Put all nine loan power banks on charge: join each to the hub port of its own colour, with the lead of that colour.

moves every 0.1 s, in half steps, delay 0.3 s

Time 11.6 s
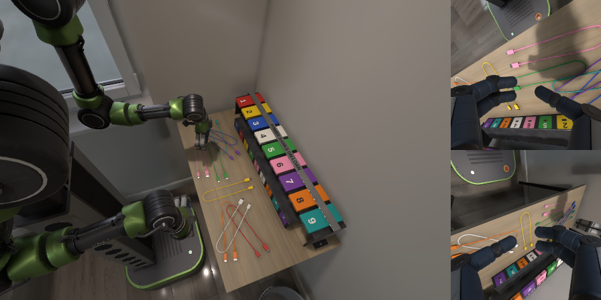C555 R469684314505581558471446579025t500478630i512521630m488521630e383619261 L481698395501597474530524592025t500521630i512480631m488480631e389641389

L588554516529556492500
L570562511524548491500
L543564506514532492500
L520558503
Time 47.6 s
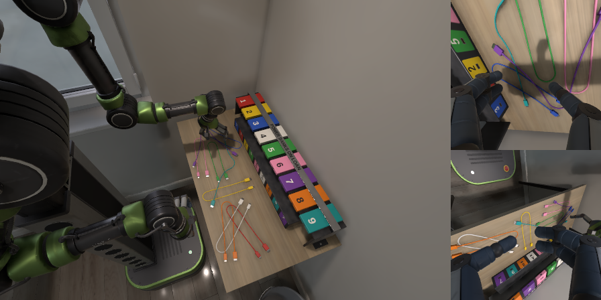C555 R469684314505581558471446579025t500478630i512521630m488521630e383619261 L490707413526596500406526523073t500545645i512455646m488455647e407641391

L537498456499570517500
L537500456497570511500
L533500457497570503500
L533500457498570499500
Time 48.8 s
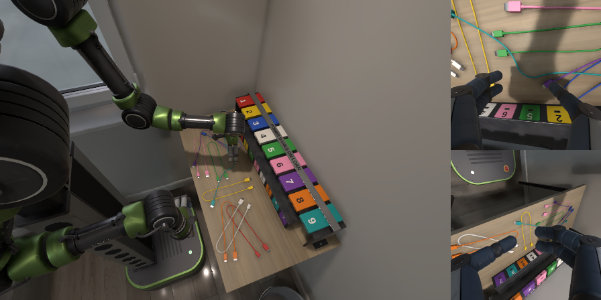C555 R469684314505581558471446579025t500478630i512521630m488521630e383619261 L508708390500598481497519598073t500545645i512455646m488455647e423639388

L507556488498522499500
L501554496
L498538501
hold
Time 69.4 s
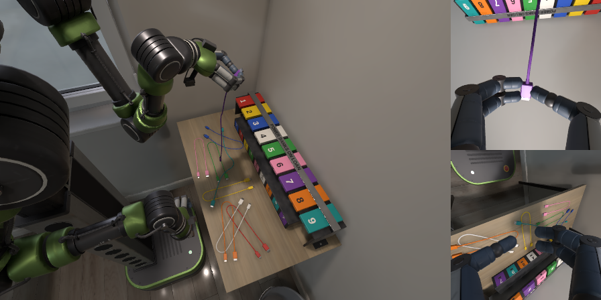C555 R469684314505581558471446579025t500478630i512521630m488521630e383619261 L508590375581556518482494598011t500515628i512487630m488487630e430635371

hold
hold
hold
hold
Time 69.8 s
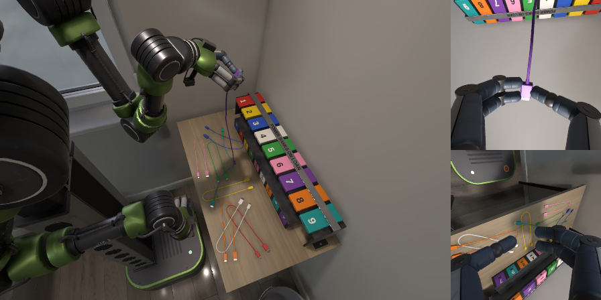C555 R469684314505581558471446579025t500478630i512521630m488521630e383619261 L508590375581556518482494598011t500515628i512487630m488487630e430635371

hold
hold
hold
hold
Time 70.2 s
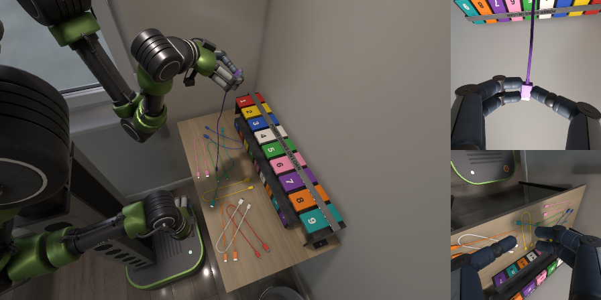C555 R469684314505581558471446579025t500478630i512521630m488521630e383619261 L508590375581556518482494598011t500515628i512487630m488487630e430635371

hold
hold
hold
hold
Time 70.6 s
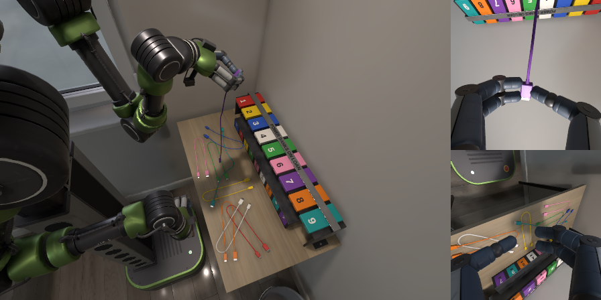C555 R469684314505581558471446579025t500478630i512521630m488521630e383619261 L508590375581556518482494598011t500515628i512487630m488487630e430635371

hold
hold
hold
hold
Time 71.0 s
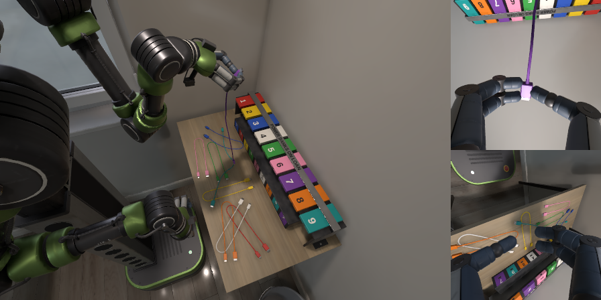C555 R469684314505581558471446579025t500478630i512521630m488521630e383619261 L508590375581556518482494598011t500515628i512487630m488487630e430635371

hold
hold
hold
hold
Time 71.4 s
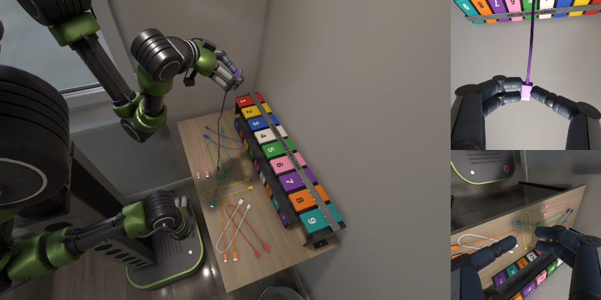C555 R469684314505581558471446579025t500478630i512521630m488521630e383619261 L508590375581556518482494598011t500515628i512487630m488487630e430635371

hold
hold
hold
hold
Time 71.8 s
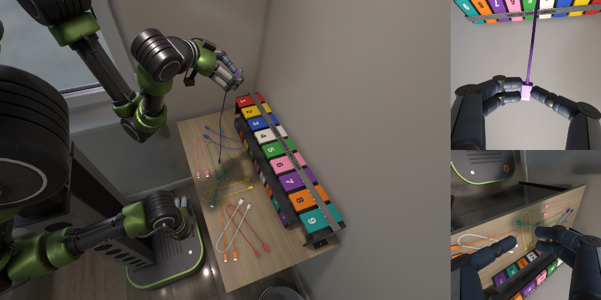C555 R469684314505581558471446579025t500478630i512521630m488521630e383619261 L508590375581556518482494598011t500515628i512487630m488487630e430635371

L508526493495510506500
L517554487489522514500t500494497i500506497m500506497
L526584482482530522500t500495498i500505497m500505498
L530600481474534526500t500496499i500504498
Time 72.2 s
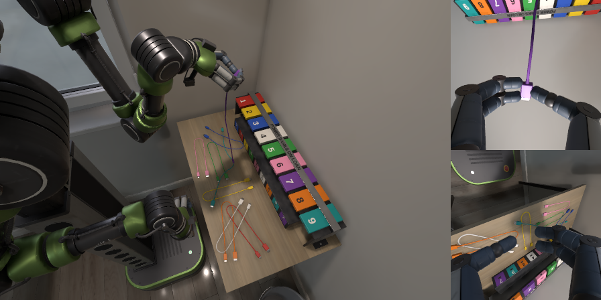C555 R469684314505581558471446579025t500478630i512521630m488521630e383619261 L508591375581556518482494598011t500515628i512487630m488487630e430635371

L528612481465532529500m500504498
L523620485459528531500t500496498
L512624492454520534500t500496498i500503498
L504626501450514536500
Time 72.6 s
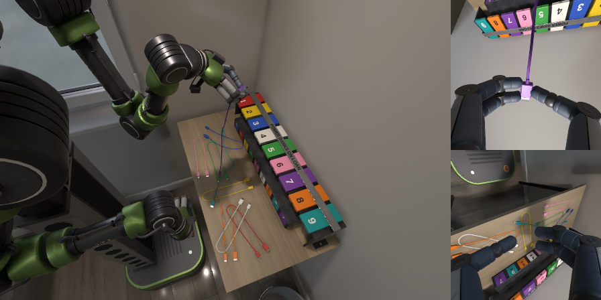C555 R469684314505581558471446579025t500478630i512521630m488521630e383619261 L513606371575567497500505600011t500515628i512487630m488487630e426638378

L494624508444506537500t500497498
L487624512442498538500m500503499
L480622516449488540500i500503499
L477622519461480539500
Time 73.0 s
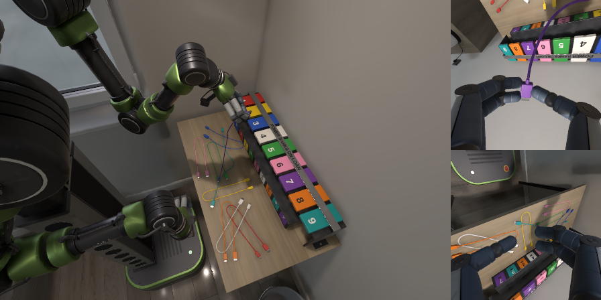C555 R469684314505581558471446579025t500478630i512521630m488521630e383619261 L515628369558575469508533594012t500516629i512487630m488487630e420639386

L474622518489474534500
L474622518515472529500
L477622515535474527500
L483622513545476526500
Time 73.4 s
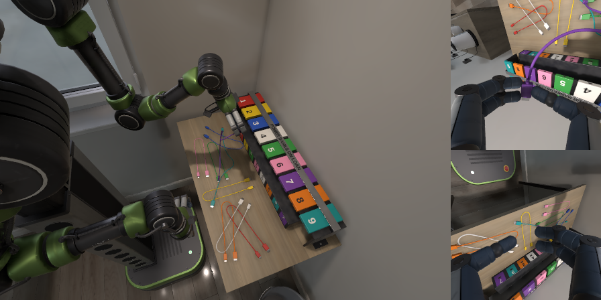C555 R469684314505581558471446579025t500478630i512521630m488521630e383619261 L512650371543575450490559580012t500516628i512487630m488487631e414641389

L491624513545478526500
L498624513541480527500
L506624513532482530500
L512624513525482534500
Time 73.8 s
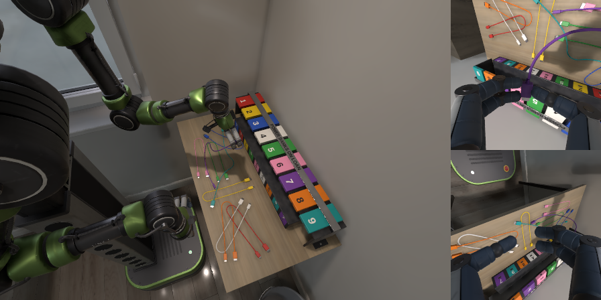C555 R469684314505581558471446579025t500478630i512521630m488521630e383619261 L508673375535590473468539586012t500516628i512487631m488487631e413641387

L519618513518480539500
L524612512512482542500
L528606510508490533500
L530604510504500522500
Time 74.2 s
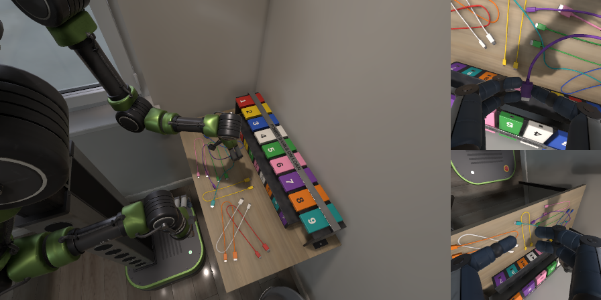C555 R469684314505581558471446579025t500478630i512521630m488521630e383619261 L509695377519598495453514587012t500516628i512487631m488487631e426638384

L528598509503512510500
L527588507501520502500
L523570506500524500500
L516552506500524500500t500498499i500502499m500502499
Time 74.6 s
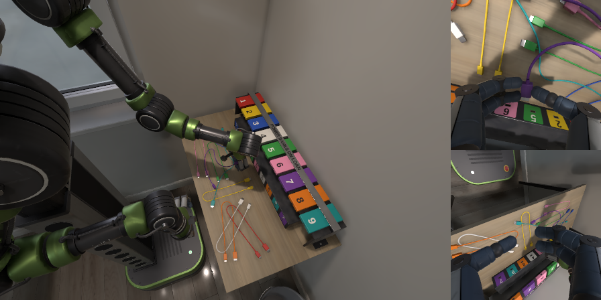C555 R469684314505581558472446579025t500478630i512521630m488521630e383619261 L515714379500600500447500585012t500516628i512487631m488487631e445630381

L509530502t500499500i500501500m500501500
L502514501499508498500t500501500i500499500m500499500
Lt500502500i500498500m500498500
Lt500503500i500496500m500496500
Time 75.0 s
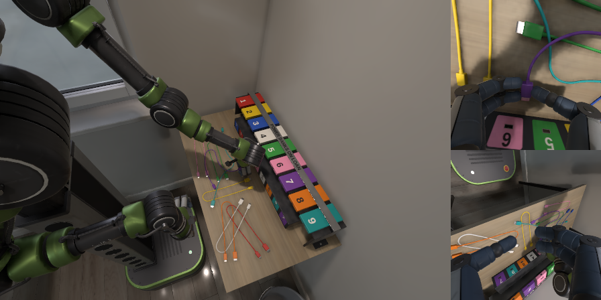C555 R469684314505581558471446579025t500478630i512521630m488521630e383619261 L519727380499600500459499591012t500516628i512487631m488487631e457623378

L496498501500500500500t500504500i500495500m500496500
Li500495500m500496500
Lm500496500
hold
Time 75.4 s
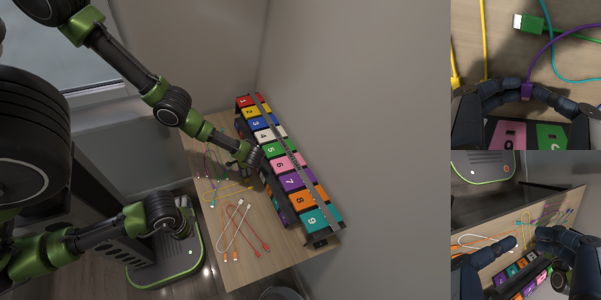C555 R469684314505581558471446579025t500478630i512521630m488521630e383619261 L519728380500600500461500592017t500518629i512484631m488484631e456623378

Lt500501501i500499500
L498496501
L498478501
L498458501
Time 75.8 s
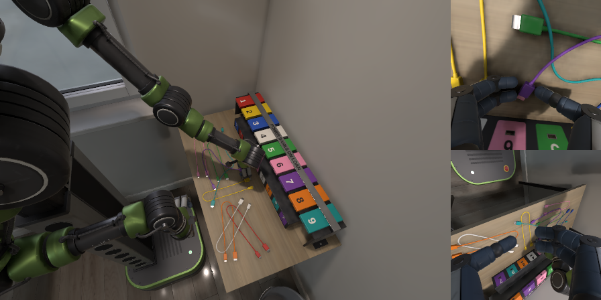C555 R469684314505581558472446579025t500478630i512521630m488521630e383619261 L519728380500600500461500592024t500521629i512480631m488480631e457623378

L496444501
L496444499
L496460499
hold
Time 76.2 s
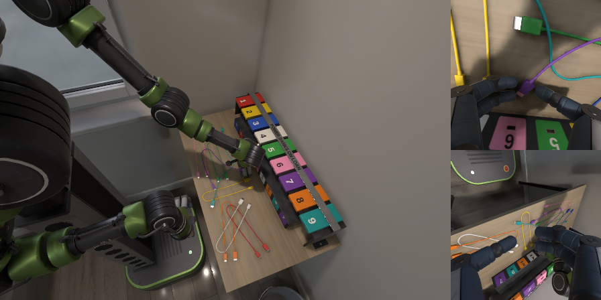C555 R469684314505581558472446579025t500478630i512521630m488521630e383619261 L520723380500600500461500592025t500522630i512480631m488479631e451627379

hold
hold
hold
L489476520500478500500t500499499i500501499m500501499
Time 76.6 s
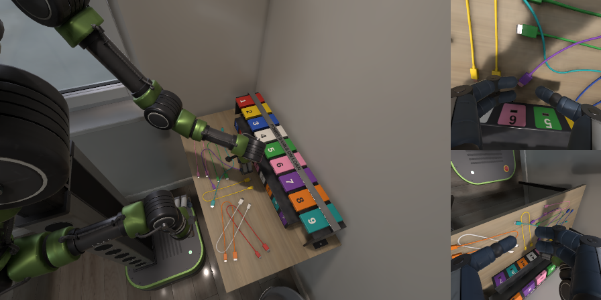C555 R469684314505581558471446579025t500478630i512521630m488521630e383619261 L519717380500600500461500592025t500522630i512480631m488479631e448629380

L480454537500454500500t500497499i500502499m500503499
L471446557499438496500t500497500i500504500m500504500
L463456567498436492500t500499500i500501500m500501500
L458468577495438483500t500497499i500502499m500502499
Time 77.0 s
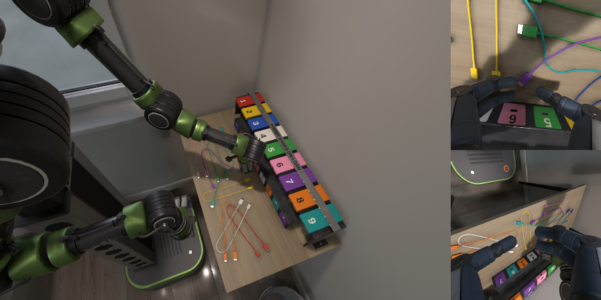C555 R469684314505581558472446579025t500478630i512521630m488521630e383619261 L519715382500600500455500589025t500522629i512480630m488480631e446630382

L455478580494440473500t500499500i500501500m500501500
L453488581493440471500t500497499i500502499m500503499
L455494580495438474500t500500501i500500501m500500501
L456498578494436479500t500498500i500501500m500502500
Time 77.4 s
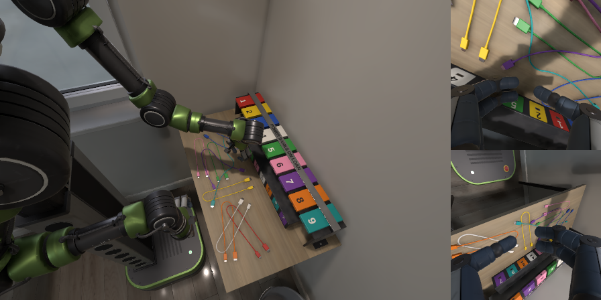C555 R469684314505581558472446579025t500478630i512521630m488521630e383619261 L513708394507600499425506566019t500519629i512483630m488482630e435635388

L458500577495436483500t500500501i500500501m500501500
L459506573494434487500t500498499i500502499m500502499
L463510571493434492500t500500501i500501500m500500501
L467522564491434498500m500499500
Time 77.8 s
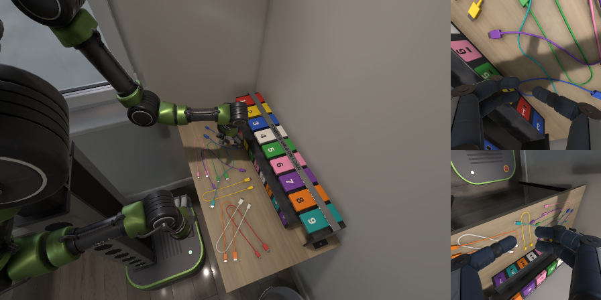C555 R469684314505581558471446579025t500478630i512521630m488521630e383619261 L505707408523597501408521532017t500517629i512483630m488484631e423639392

L471534557491438505500i500500501
L480546539489456514500
L492548521491476519500
L498534507494492516500
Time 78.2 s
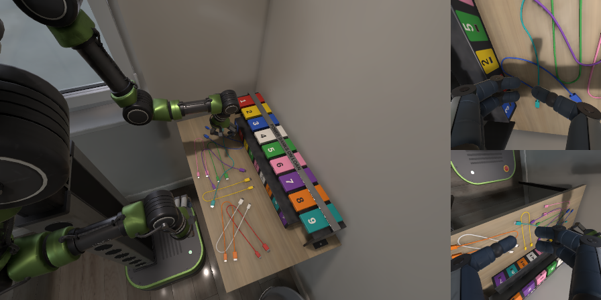C555 R469684314505581558471446579025t500478630i512521630m488521630e383619261 L499709420525597506404526493016t500517630i512484630m488484631e420639395

hold
hold
hold
hold
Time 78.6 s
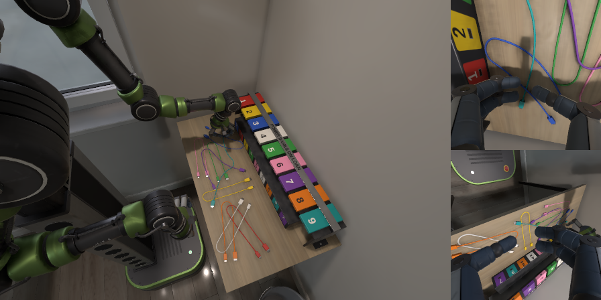C555 R469684314505581558471446579025t500478630i512521630m488521630e383619261 L497717424515599505404516477016t500517630i512484631m488484630e427638398

hold
hold
hold
hold
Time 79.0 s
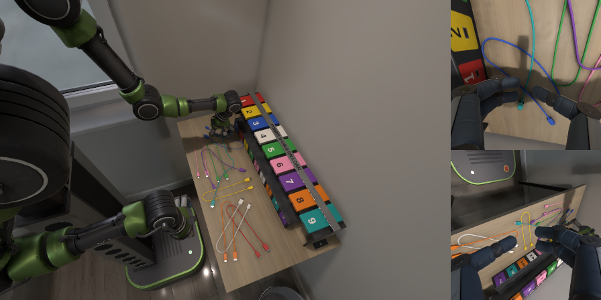C555 R469684314505581558471446579025t500478630i512521630m488521630e383619261 L497717424515599505404515477016t500517630i512484631m488484630e427638398

L499518498498502509500
L501540498494506516500
L504554499492508523500
L504554499492506523500
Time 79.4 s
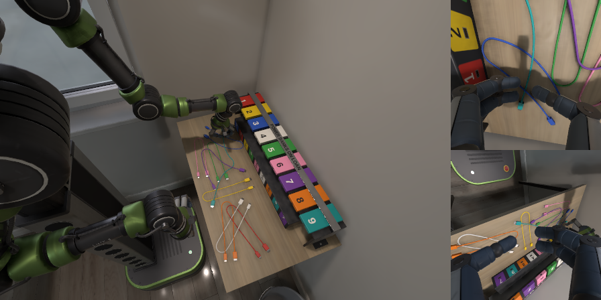C555 R469684314505581558471446579025t500478630i512521630m488521630e383619261 L497717424514599505404515477016t500517630i512484631m488484630e428637398

L502544499496504516500
L499530498
L496516499
Lt500496500i500504500m500504500
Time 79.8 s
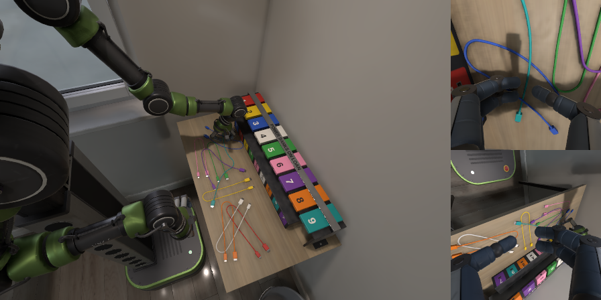C555 R469684314505581558471446579025t500478630i512521630m488521630e383619261 L498726424502600501402502480016t500517630i512484631m488484630e442631403

L498506499t500496501i500505500m500505500
Li500505500
Lt500496501i500505500m500505500
Li500505500m500505500
